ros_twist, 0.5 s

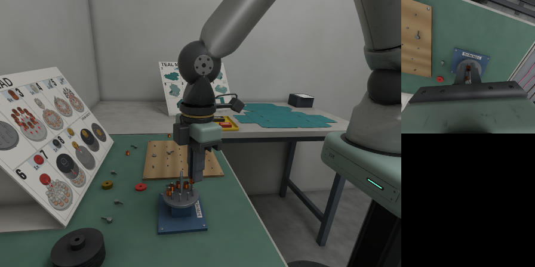R 533 67 887, 0 0 -100, -36 93 0, 11. Base. Camera 588 476 1133, -14 -93 -35, -99 14 4

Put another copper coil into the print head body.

twist: {linear: {x: 0.000, y: 0.000, z: -0.012}, angular: {x: 0.00, y: 0.00, z: 0.00}}
gripper: {position: 0.008}
cmd_vel: {linear: {x: 0.000, y: 0.000}, angular: {z: 0.000}}
